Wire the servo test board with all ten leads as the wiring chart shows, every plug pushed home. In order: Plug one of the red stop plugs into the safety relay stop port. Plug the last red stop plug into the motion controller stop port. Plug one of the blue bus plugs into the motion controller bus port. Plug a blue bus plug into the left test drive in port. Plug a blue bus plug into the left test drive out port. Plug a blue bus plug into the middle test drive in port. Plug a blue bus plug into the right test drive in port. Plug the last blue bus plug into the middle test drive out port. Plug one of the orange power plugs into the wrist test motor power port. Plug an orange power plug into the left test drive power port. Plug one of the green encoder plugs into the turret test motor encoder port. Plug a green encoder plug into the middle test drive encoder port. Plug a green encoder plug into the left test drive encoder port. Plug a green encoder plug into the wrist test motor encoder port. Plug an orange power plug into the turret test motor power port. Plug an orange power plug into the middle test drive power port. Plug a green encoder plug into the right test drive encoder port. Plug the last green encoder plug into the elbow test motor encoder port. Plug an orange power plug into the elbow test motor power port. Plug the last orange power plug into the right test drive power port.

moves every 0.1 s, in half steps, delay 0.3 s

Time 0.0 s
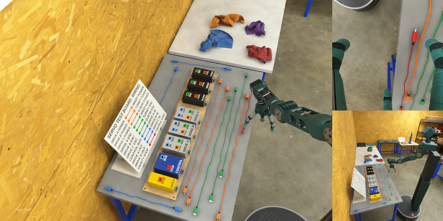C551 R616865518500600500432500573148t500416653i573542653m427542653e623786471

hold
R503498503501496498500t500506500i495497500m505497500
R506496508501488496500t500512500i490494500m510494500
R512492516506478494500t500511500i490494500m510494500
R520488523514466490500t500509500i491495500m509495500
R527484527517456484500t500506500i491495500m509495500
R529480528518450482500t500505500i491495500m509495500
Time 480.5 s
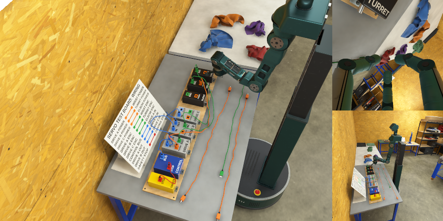C551 R574854619529558576505420560032t500476652i521512652m479512652e610820550

R513514485496452465500
R513512485497454463500
R510512486497456461500
R510512486498456460500
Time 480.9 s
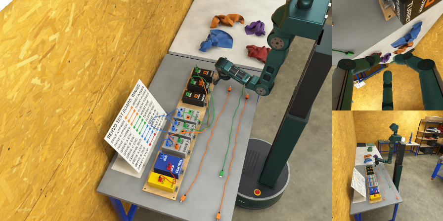C551 R577857616512555582465425556032t500476652i521512652m479512652e618821544

R509512484498456458500
R509512484496458457500
R509512484496460457500
R507512483497462455500
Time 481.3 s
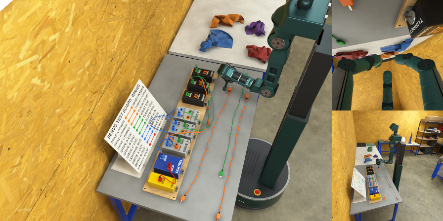C551 R579859613500555583429442539032t500476652i521512652m479512652e624821541

R505512483497462455500
R505512483497462455500
R505510483498462453500
R503510482496464453500
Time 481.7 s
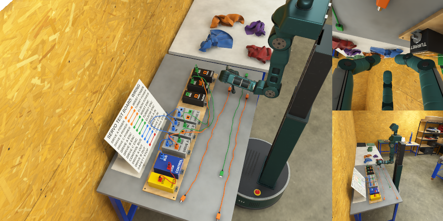C551 R580862609494558581406470515032t500476652i521512652m479512652e628821540

R504512480496466453500
R504514480496466451500
R502514480496466451500
R503514478496468451500
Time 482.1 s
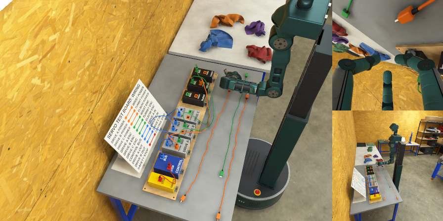C551 R581864606493562578401504488032t500476652i521512652m479512652e630821540

R503514478496468451500
R503516478494468450500
R501520475494470450500
R501522475494470450500
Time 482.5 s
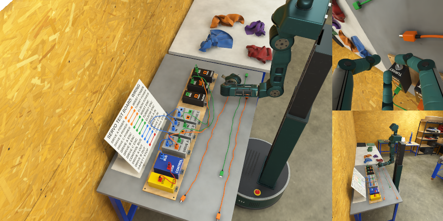C551 R582867601498566575415538464032t500476652i521512652m479512652e632820541

R499524475494470450500
R501526475494470450500
R501526477496472453500
R502524480494476458500
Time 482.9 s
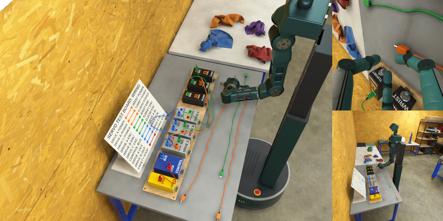C551 R583872596506568573444563446032t500476652i521512652m479512652e631821542

R501518484495482469500
R501514490498488480500
R499508496499494491500
hold
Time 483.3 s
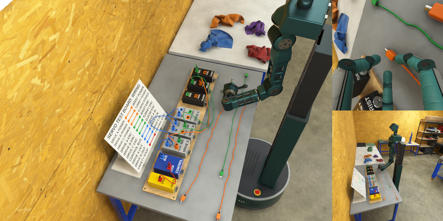C551 R583877591515567573479574436032t500476652i521512652m479512652e629821543

hold
hold
R502504507500502500500
R502508515500504500500
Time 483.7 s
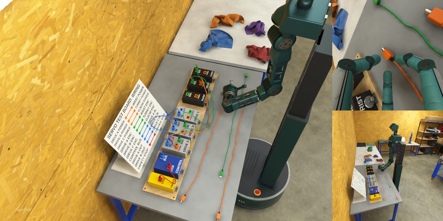C551 R583878590516566573486575435032t500476652i521512652m479512652e629821544

R501514523499506502500
R501520530499506502500
R504522528
R503520524500502500500
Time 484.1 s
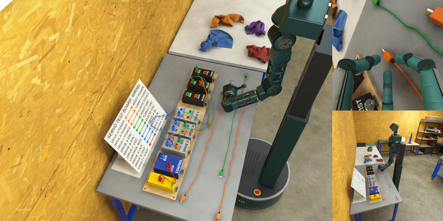C551 R584879592518567573485575435032t500476652i521512652m479512652e628821543

R504516516500502500500
R501512509t500502500i498499500m502499500
R501508502t500504500i496498500m504498500
R500504500t500504500i496498500
